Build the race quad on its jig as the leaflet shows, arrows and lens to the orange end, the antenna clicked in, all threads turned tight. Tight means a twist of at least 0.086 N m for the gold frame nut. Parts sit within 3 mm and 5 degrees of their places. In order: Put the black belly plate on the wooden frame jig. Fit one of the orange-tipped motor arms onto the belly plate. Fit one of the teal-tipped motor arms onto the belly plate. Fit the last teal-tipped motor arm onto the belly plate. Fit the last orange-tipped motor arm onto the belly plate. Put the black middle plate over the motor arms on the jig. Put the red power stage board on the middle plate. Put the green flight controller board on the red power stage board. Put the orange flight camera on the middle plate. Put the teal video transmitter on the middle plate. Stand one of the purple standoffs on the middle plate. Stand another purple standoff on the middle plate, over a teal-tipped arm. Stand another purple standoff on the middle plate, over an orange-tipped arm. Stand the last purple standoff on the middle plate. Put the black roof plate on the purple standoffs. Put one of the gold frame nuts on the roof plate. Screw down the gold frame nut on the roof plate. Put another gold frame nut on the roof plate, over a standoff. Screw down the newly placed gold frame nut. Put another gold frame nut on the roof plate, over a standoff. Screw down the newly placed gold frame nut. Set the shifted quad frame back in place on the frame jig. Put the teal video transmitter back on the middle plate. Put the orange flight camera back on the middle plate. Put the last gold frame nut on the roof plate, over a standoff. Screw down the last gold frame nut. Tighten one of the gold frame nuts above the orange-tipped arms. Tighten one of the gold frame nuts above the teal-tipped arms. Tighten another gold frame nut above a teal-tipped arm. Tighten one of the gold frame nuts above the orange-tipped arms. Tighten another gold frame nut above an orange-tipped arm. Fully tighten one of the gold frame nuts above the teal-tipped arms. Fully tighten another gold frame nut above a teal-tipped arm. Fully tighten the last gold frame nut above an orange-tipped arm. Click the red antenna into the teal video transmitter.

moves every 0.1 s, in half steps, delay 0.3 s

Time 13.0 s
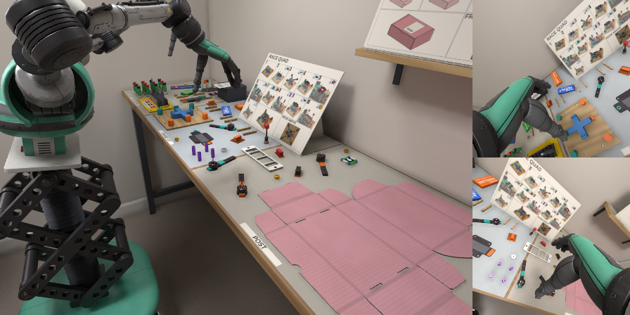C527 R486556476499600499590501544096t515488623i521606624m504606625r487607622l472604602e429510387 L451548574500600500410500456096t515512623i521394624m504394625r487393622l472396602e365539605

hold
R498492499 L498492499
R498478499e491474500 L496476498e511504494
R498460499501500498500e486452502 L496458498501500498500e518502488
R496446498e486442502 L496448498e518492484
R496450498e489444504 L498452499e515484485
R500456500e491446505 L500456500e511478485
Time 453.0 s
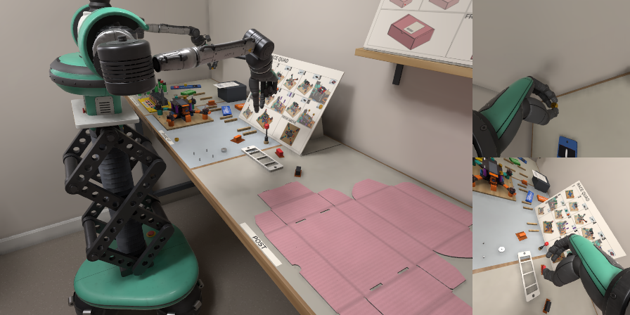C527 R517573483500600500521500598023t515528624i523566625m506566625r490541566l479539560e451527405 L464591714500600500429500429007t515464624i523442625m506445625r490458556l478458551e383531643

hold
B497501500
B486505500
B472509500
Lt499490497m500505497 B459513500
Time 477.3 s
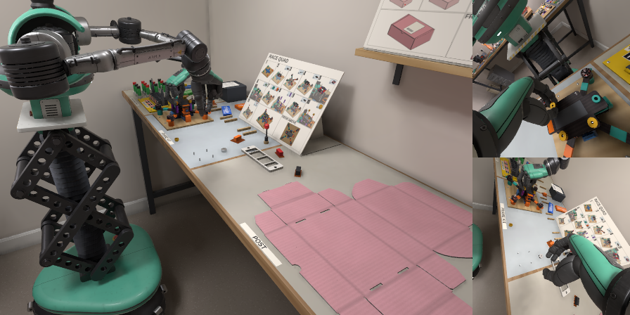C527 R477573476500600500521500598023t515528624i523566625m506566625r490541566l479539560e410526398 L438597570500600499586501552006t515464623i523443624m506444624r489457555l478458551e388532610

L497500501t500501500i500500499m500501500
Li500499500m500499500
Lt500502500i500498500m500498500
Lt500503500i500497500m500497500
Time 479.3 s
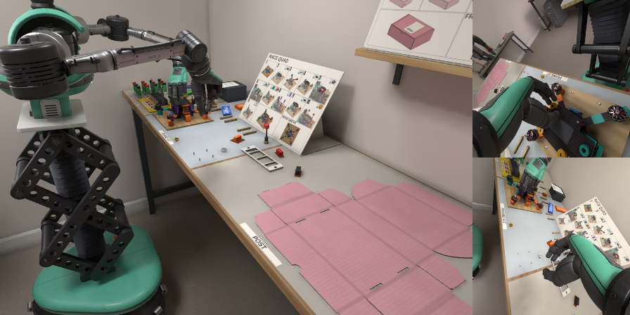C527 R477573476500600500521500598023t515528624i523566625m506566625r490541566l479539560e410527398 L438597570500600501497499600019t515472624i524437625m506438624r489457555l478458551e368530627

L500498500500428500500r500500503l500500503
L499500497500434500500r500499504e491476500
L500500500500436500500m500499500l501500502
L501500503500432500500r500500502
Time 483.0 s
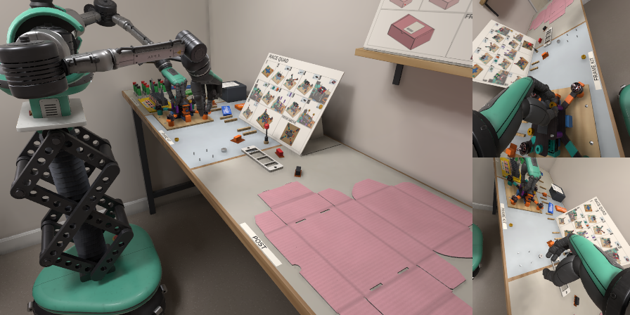C527 R476573476500600500521500598023t515528624i523566625m506566625r490541566l479539560e410526398 L438597570499600501420499560004t517463623i523443624m506444624r490459557l479459552e358516631

L501498498498596499500m500503499
L501498498500606500500i499504499
L501498498501608498500e581514450
L501498498500608500500
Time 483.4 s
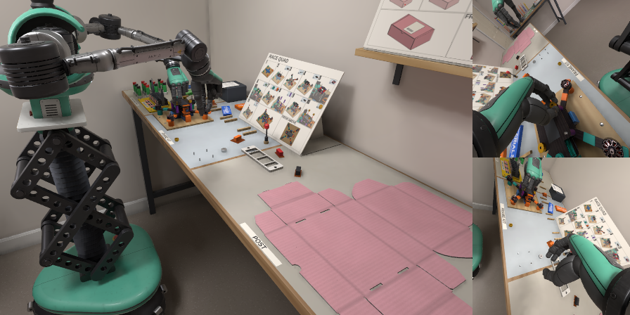C527 R476573476500600500521500598023t515528624i523566625m506566625r490541566l479539560e410526398 L438598570500600500464500593004t518462623i524443624m506444624r490457556l478458551e361531631

L498500499500608500500e578498437
L498500499500600500500e568486439
L499500502503580499500
L500500500503554499500t499493498
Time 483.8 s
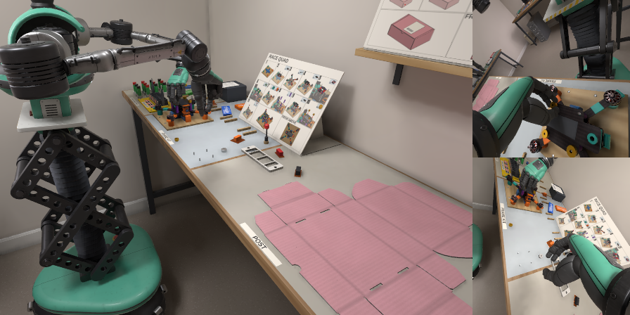C527 R477573476500600500521500598023t515528624i523566625m506566625r490541566l479539560e410526398 L438598570500600500540500592006t517464623i524442625m506444624r490457556l478458551e376535621

L499500502504526500500
L499500502502508501500t499492498
L499500502
hold
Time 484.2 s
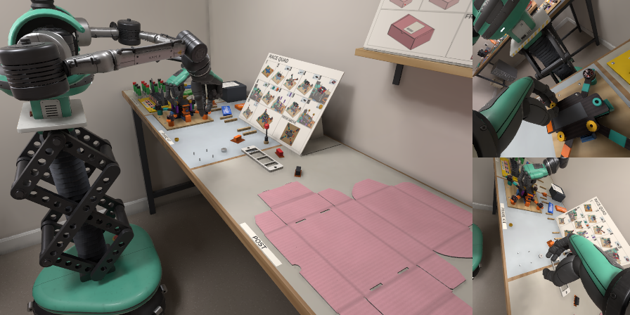C527 R477573476500600500521500598023t515528624i523566625m506566625r490541566l479539560e410527398 L438597570500600499584500554005t517463623i524443625m506445624r490457556l478458551e387534611

Lt499495498i499503499m500502499
Lt500499500i500501500m500501500
Lt500501500i500499500m500499500
L499500502t500502500i500499500
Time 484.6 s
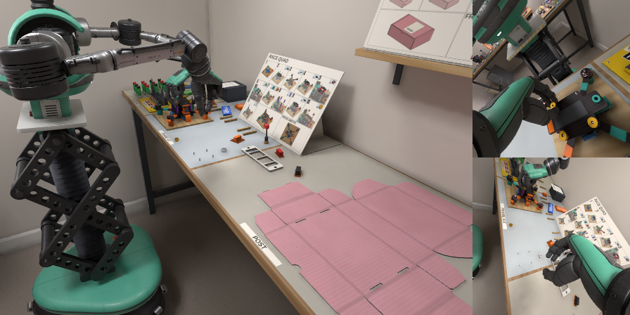C527 R477573476500600500521500598023t515528624i523566625m506566625r490541566l479539560e410527398 L438597570500600499586500551006t517464624i524443625m506444624r490457556l478458551e388533610

L499500502t500503500i500498500m500498500
Lt500503500i500497500m500497500
Lt499507501i500495500m500493500r500501502l500501502
Lt498509501i500495500m500492500r500501504l500501503
Lt497510501m500496500r500503505l500502506
Lt497510502r500501506l500501504
L502500501500492500500t497510502
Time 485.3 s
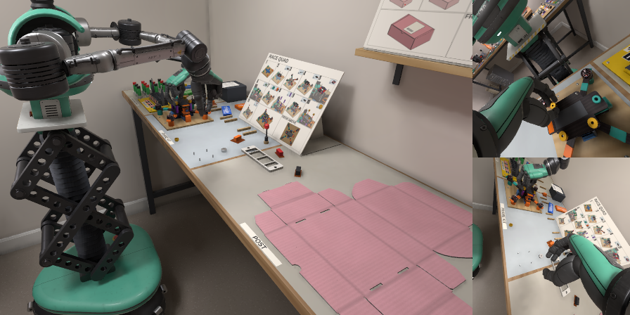C527 R477573476500600500521500598023t515528624i523566625m506566625r490541566l479539560e410527398 L438597570500600500586500552012t517466623i524438625m506439625r490457556l478458551e388533610

L500502500500472500500r500500504l500500502
L500502500500446500500m500500501e472498532
L500502500500418500500r500500502
L499500502500400500500l501500501
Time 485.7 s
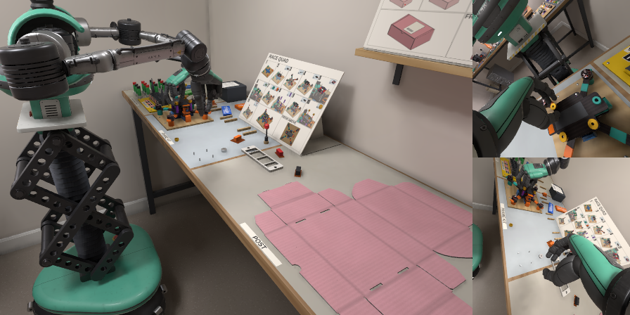C527 R476573476500600500521500598023t515528624i523566625m506566625r490541566l479539560e410527398 L438597570500600500585500553024t515474624i524435625m506435625r490459563l478460556e387533611

L499500502497392501500t502501501e422496563
L497500501497390501500t502499501
L497500501497390501500t502498500l500501501e419480550
L498502499498396499500t502497500
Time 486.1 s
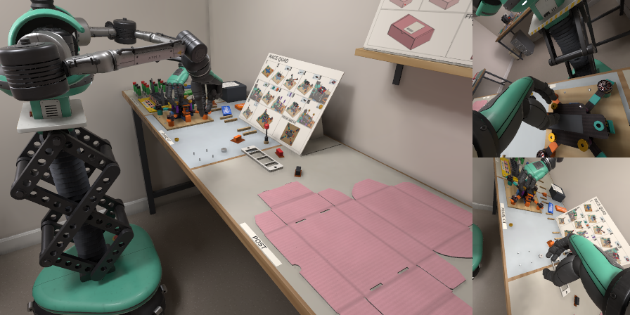C527 R477573476500600500521500598023t515528624i523566625m506566625r490541566l479539560e410527398 L438597570500600501545499589028t513477625i524435625m506435626r490460566l478460558e378534620

L499500497498406499500t502497500
L499500497498414499500t501496500e460450515
L498500499500422500500t501497499
L496500498500428500500t501497499e488464501
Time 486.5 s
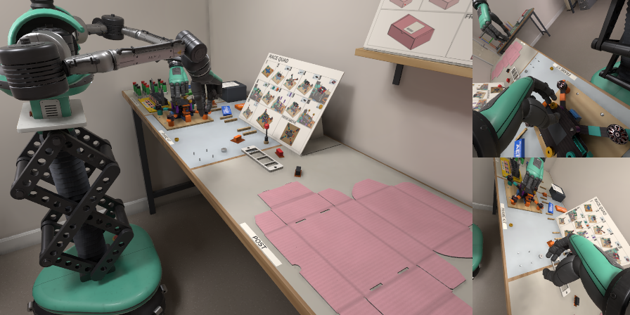C527 R476573476500600500521500598023t515528624i523566625m506566625r490541566l479539560e410527398 L438597570500600501469499595026t514476625i524435625m506435626r490459566l479461559e362529631

L500500500498432499500e489496503
L501500503498430499500m500501499
L503500506500422500500
L503500506500416500500m499501499
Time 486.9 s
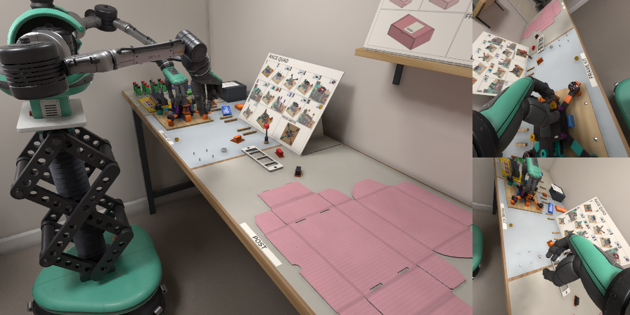C527 R476573476500600500521500598023t515528624i523566625m506566625r490541566l479539560e410526398 L438597569499600501422499562023t515472624i524435625m507434626r490459566l479461559e356520632

L502500501501408498500
L501500498501398498500e565520471
L502500496500392500500m500500501
L503500499502392501500t500501500e589518447
